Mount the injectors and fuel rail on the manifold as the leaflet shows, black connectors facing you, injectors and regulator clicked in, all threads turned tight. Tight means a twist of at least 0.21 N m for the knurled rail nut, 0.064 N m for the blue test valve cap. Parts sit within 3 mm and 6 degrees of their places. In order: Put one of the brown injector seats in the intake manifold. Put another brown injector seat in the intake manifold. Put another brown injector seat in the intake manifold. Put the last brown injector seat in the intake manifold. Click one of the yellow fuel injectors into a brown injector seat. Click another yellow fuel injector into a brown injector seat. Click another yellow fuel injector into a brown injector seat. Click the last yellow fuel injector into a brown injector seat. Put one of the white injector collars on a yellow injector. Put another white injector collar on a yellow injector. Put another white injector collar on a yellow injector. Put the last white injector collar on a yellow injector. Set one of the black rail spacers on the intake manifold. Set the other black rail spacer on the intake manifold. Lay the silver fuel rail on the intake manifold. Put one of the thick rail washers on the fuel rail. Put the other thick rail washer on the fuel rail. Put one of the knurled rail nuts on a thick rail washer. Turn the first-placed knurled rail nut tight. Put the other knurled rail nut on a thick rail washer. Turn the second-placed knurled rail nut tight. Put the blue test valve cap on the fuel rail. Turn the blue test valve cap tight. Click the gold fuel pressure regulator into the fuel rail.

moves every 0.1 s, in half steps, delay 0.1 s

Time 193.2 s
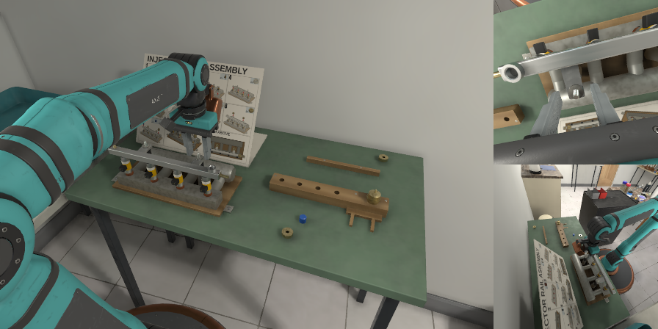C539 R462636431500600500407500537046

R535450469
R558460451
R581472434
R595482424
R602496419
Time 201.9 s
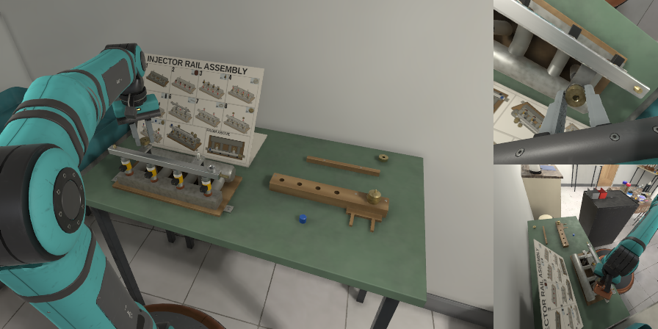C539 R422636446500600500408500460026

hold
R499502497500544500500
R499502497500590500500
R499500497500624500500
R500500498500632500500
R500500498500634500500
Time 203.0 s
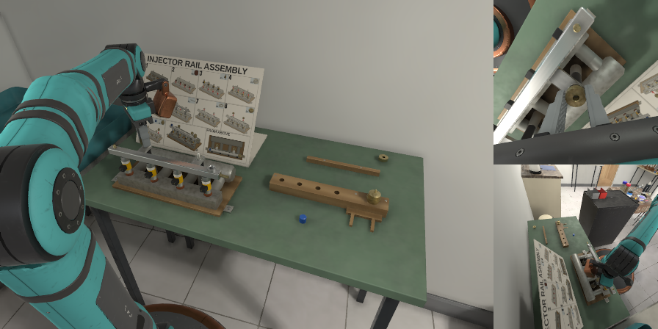C539 R422636446500600500457500590026

R501500498498634499500
R501500496498634500500
R500500496498634498500
R501500496499634498500
R500500496499636498500
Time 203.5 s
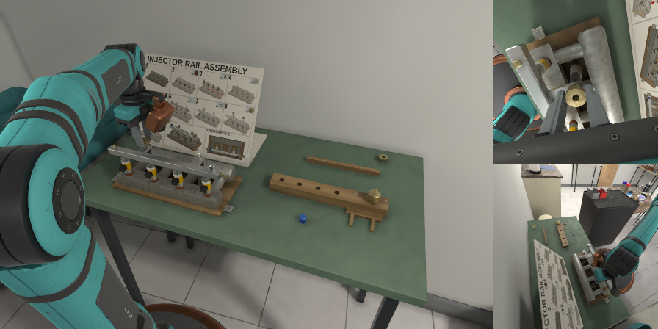C539 R422636446500600500554500584026

R500500497500628500500
R501500496500590500500
R500500496500546500500
hold
hold
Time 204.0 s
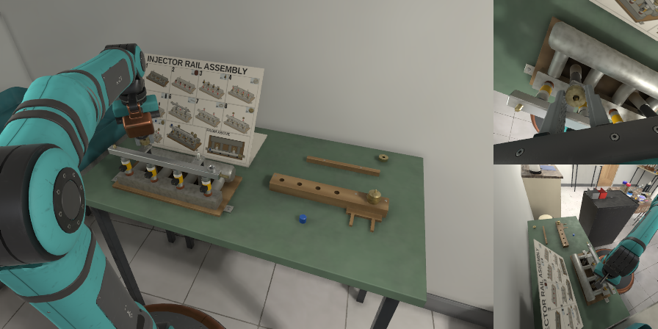C539 R422636446500600500596500529026

hold
R499500496500500500510
R499500496500500500509
R499498498
hold
R500496500500494500500
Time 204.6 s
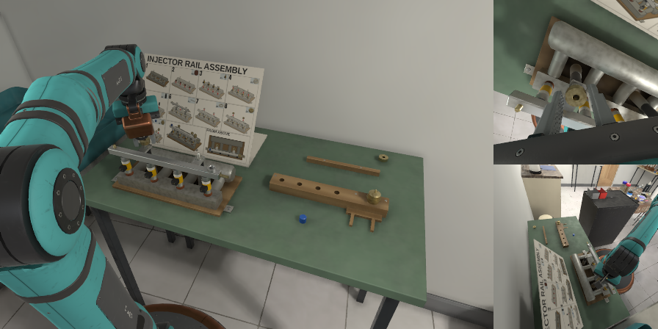C539 R422636446500600500596500529035

R501498498500454500500
R501498498500410500500
R499498497500378500500
R499498497500366500500
R500498497500364500500
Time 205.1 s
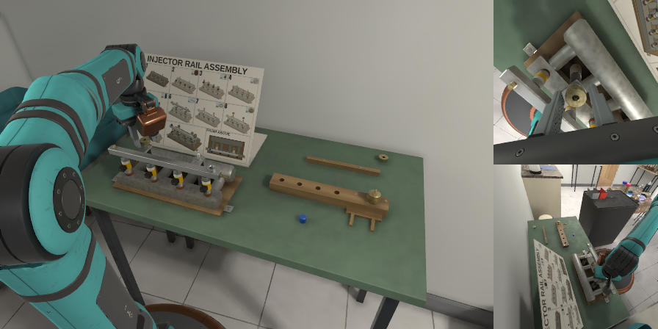C539 R422636446500600500568500574035

R500498497500364500500
R499496498500364500500
R500496498500364500500
R498498498500364500500
R498498498502364500500
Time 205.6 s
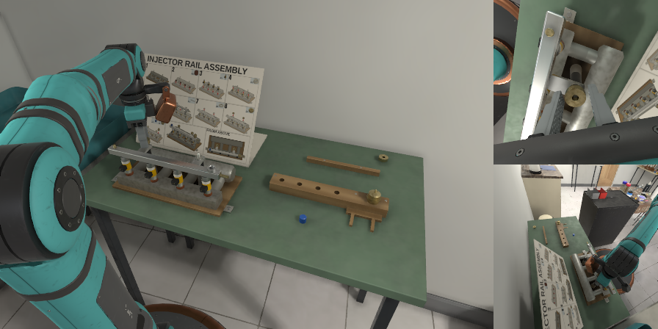C539 R422636446500600499471501596035

R499498497502364501500
R500498497502364501500
R500498497500364500500
R501498497500364500500
R501496497500364500500
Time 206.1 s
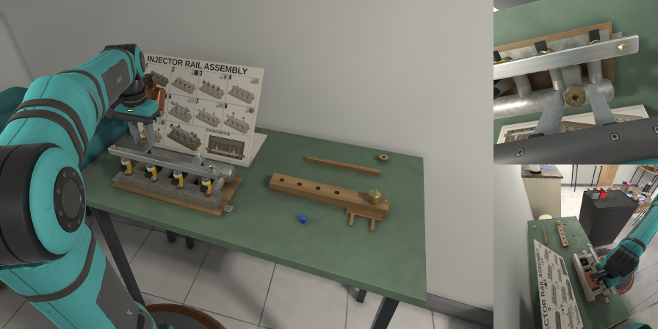C539 R422636446500600500403500523035

R500498498500364502500
R500498498500364502500
R499498498499364502500
R499498497500364500500
R500498497500364500500
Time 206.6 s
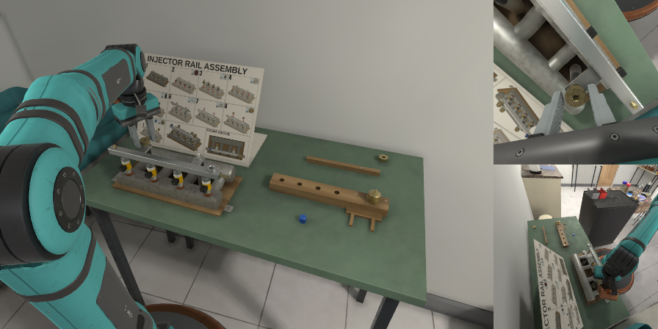C539 R422636446500600500431500428035

R500498497500364500500
R499498498500364500500
R500496498500364500500
R500498498500364500500
R500498498500364500500
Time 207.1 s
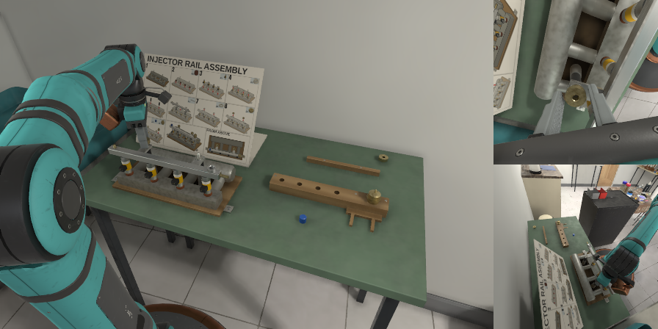C539 R422636446500600500528500404035

R499498497499364502500
R499498497500364500500
R499498499500372500500
R499498498500410500500
hold
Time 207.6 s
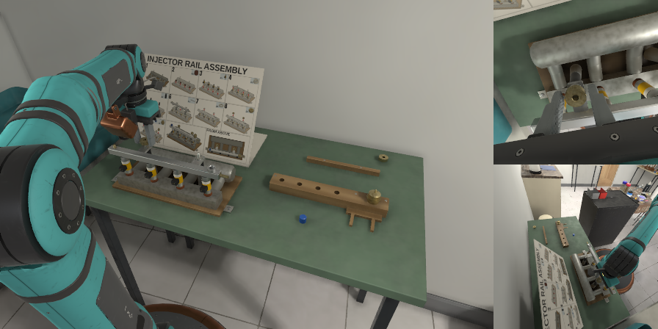C539 R422636446500600500596500473035

hold
R500498498500498498465
hold
hold
hold
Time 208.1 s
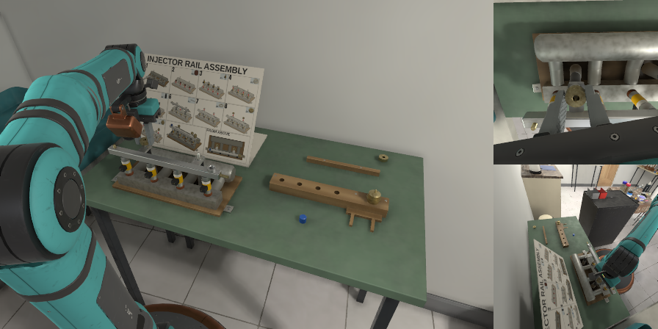C539 R422636446500600500599500484026

R500498498500508500500
R500498498500546500500
R500498498500590500500
R500496498500622500500
R499496498500634500500
R499496498500636500500
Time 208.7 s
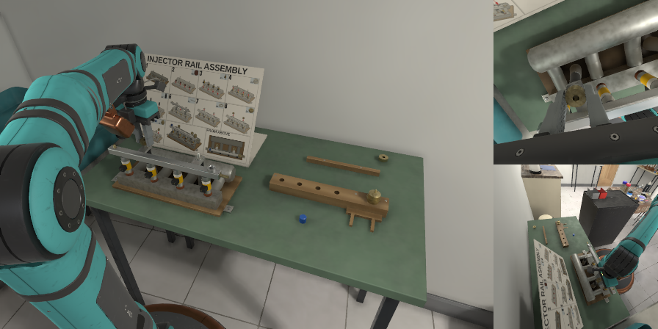C539 R422636446500600500583500444026

R499496499500636500500
R499496497501636498500
R499496497501636498500
R498496498500636500500
R498496498500636500500
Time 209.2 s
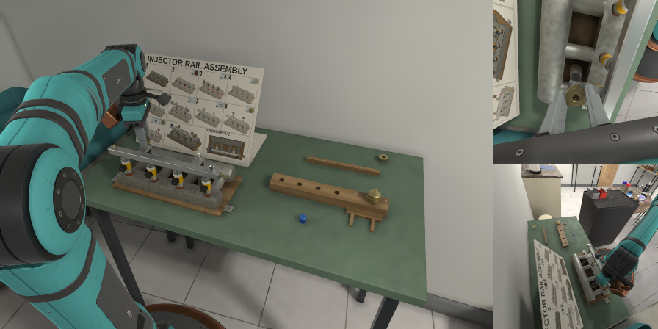C539 R422636446500600500494500400026

R499496498500636500500
R499496498500636500500
R499496498500636500500
R498496499500636500500
R499496497500638500500
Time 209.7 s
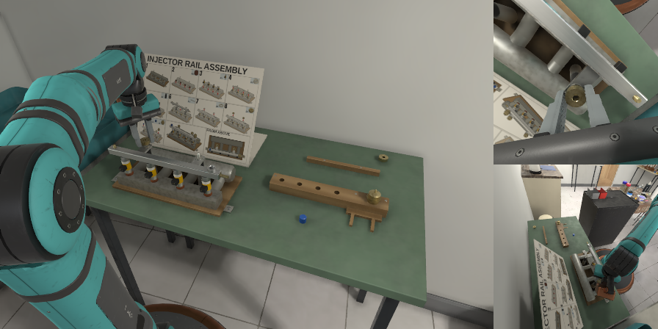C539 R422636446500600500411500455026

R499496498500638500500
R498496498500636500500
R500496498500636498500
R499496498499636498500
R499496498500636500500
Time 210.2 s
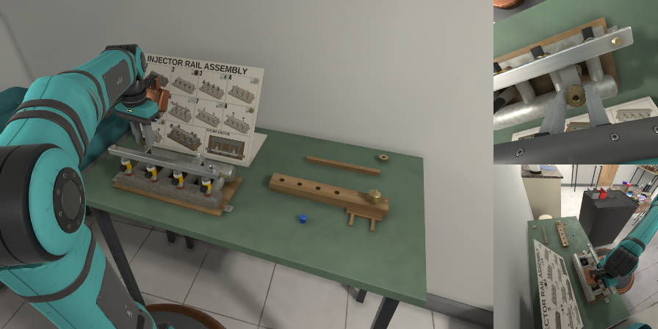C539 R422636446500600500416500555026

R499496499500636500500
R499496497498636499500
R499496497498636499500
R500496498500636500500
R500496498500636500500
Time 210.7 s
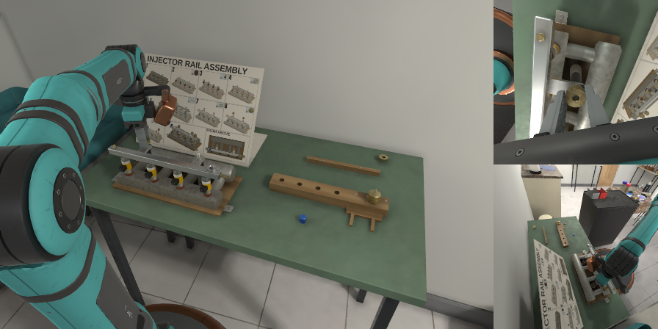C539 R422636446500600500505500600026

R499496498500636500500
R499496498499636498500
R499496498500628500500
R500494497500590500500
R499494497500546500500
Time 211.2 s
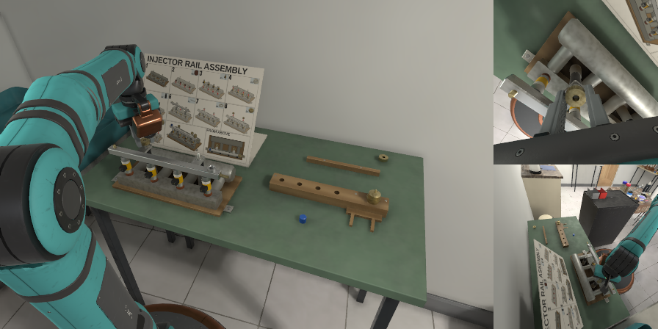C539 R422636446500600500588500547026

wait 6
R499492496
hold
hold
R499492496500500500510
R499492496500492500508
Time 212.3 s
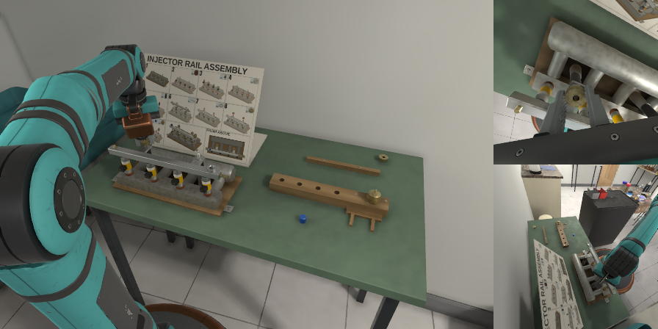C539 R422636446500600500596500529026

R501496498500454500500
R500500500500410500500
R501500498500378500500
R499498497500366500500
R500498497500364500500
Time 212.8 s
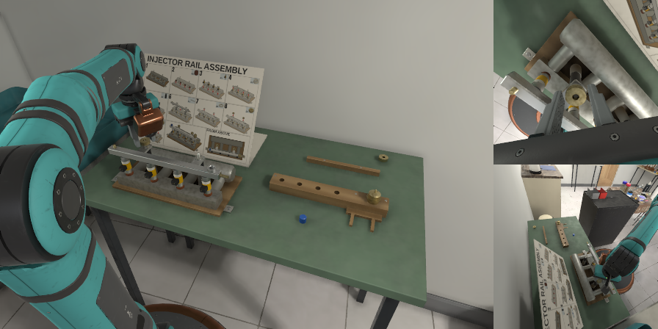C539 R422636446500600500575500566034

R499498498500364500500
R499498498500364500500
R500498498500364500500
R500498496500364500500
R499498496500364500500
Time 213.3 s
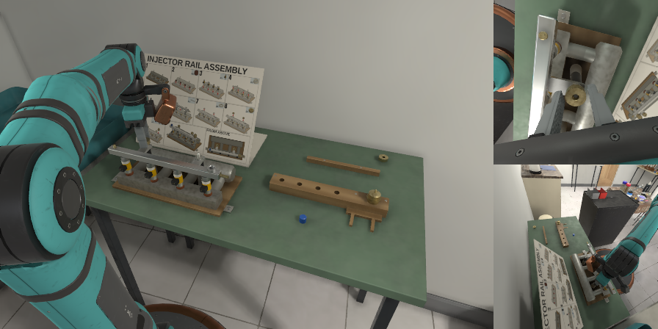C539 R422636446500600500481500598034

R499498497502364501500
R500498497502364501500
R500498497501364501500
R501496497500364500500
R499496498500364500500
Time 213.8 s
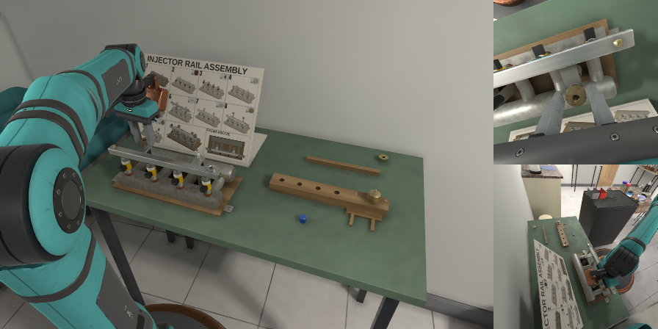C539 R422636446500600500406500533034

R500498498500364500500
R500498498500364502500
R501498498499364502500
R499498497500364500500
R498498499500364500500
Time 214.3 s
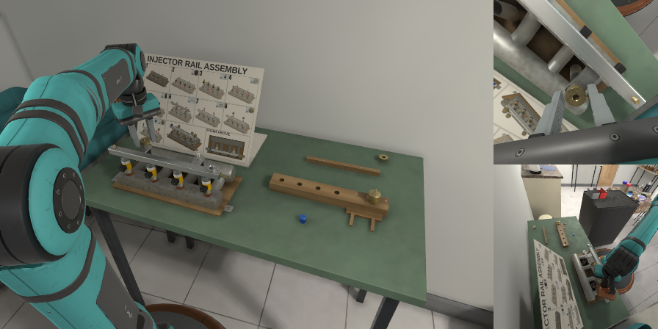C539 R422636446500600500424500435034

R499498498500364500500
R499498498500364500500
R500498498500364500500
R500498498500364502500
R500498498500364502500
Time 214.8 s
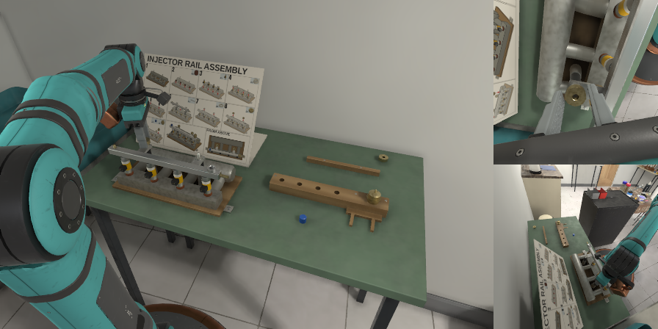C539 R422636446500600500518500402034

R501498498500364500500
R499496497500364500500
R500496497500372500500
R499498498500410500500
hold
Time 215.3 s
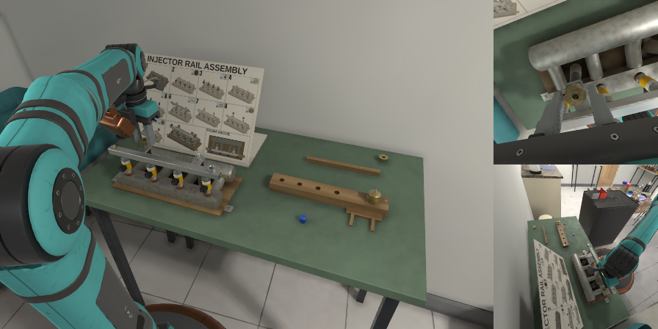C539 R422636446500600500594500465034

hold
R499498496500498500466
hold
hold
hold
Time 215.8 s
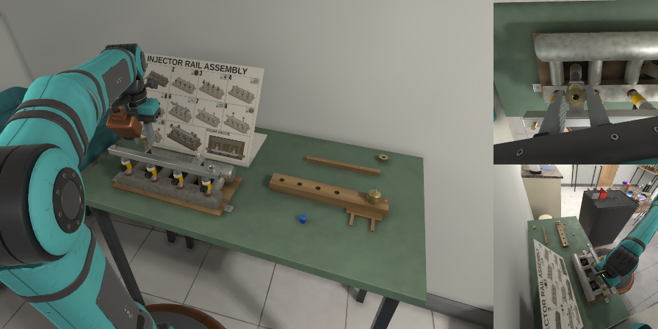C539 R422636446500600500599500484027

R500496498500508500500
R500496498500546500500
R500496498500592498500
R500496498500624498500
R499496498500634500500
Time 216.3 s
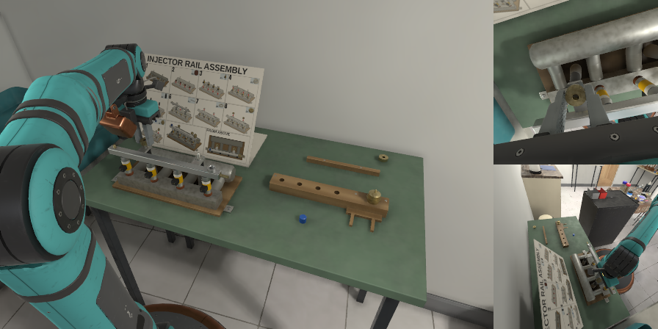C539 R422636446500600500588500452027

R501496497500634500500
R500496497500636500500
R499496497500636500500
R499496497500636500500
R500496498500636500500
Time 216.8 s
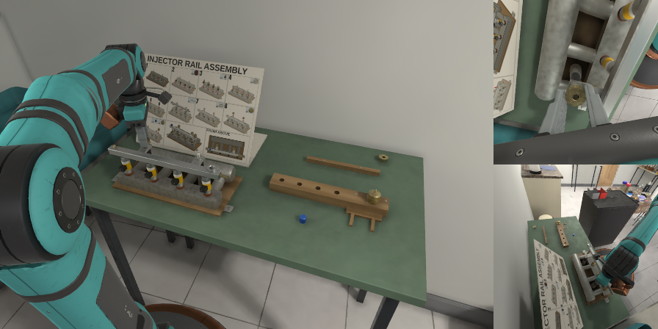C539 R422636446500600500504500400026

R500496496500636498500
R499496496499636498500
R501496497500636500500
R500496497500636500500
R500496497500636500500
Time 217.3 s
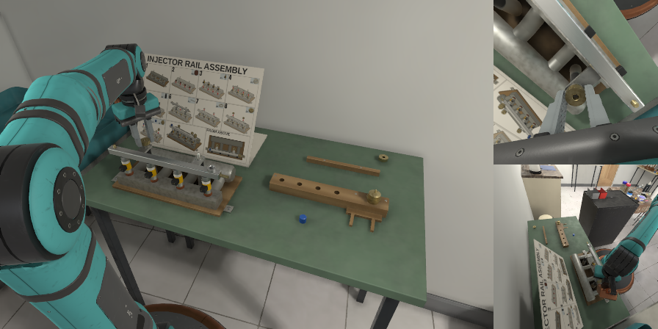C539 R422636446500600500416500446026

R499496497500636500500
R499496496501636498500
R500496496500636498500
R499496496500636500500
R499496496500636500500
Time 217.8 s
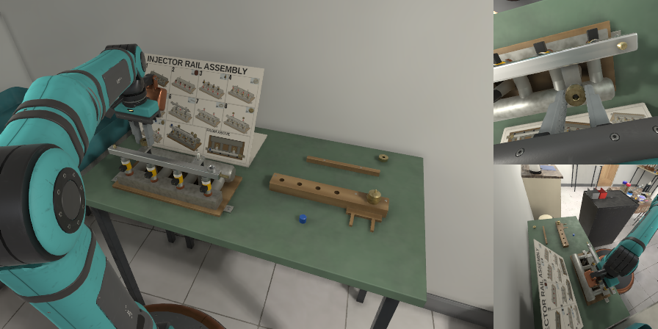C539 R422636446500600500411500545026

R501496497499636498500
R500496497499636499500
R499496497498636499500
R499496497498636499500
R498496498498636500500
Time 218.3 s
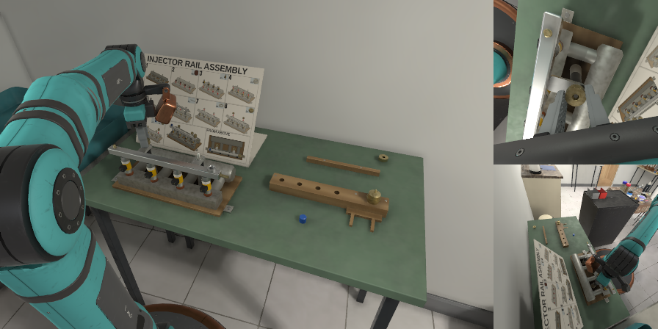C539 R422636446500600500494500600026

R500496496500638500500
R499496496500638500500
R499496498500636500500
R500494497500628500500
R500494497500590500500
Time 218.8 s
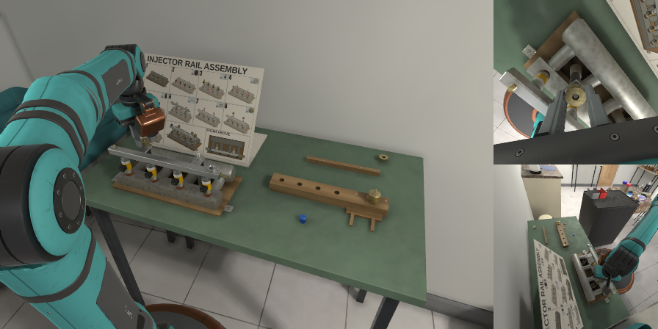C539 R422636446500600500583500555026

R499494497500546500500
hold
hold
hold
R499496498500500500510
R499496498500492500508
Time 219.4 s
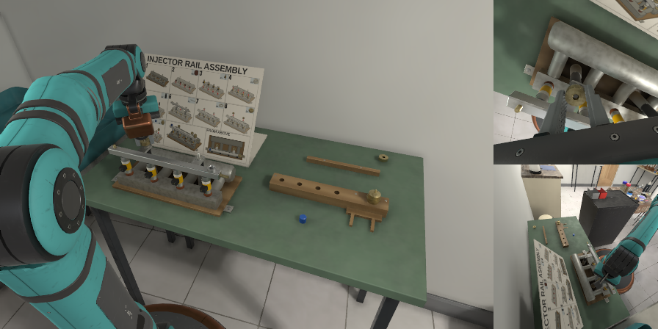C539 R422636446500600500596500529026

R499498498500454500500
R501500498500410500500
R501500498500378500500
R499498497500366500500
R500498497500364500500
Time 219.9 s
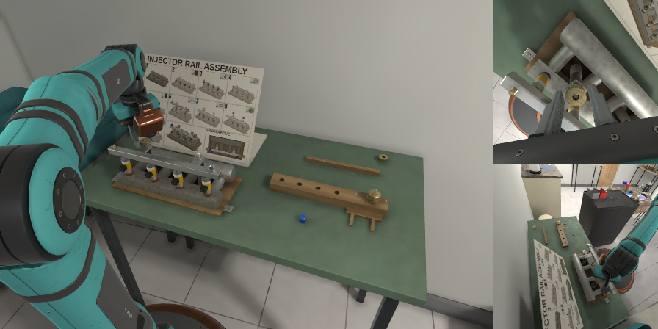C539 R422636446500600500575500566034

R500498497500364500500
R501498497500364500500
R500496498500364500500
R498496498502364500500
R498498498502364500500
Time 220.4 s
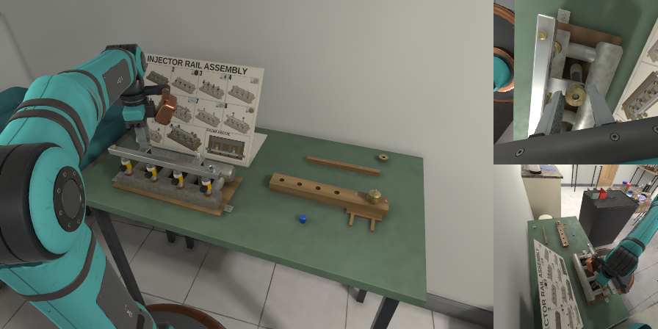C539 R422636446500600499481501598034

R500498496502364501500
R500498497500364500500
R500498497500364500500
R499498498500364500500
R499498498501364502500
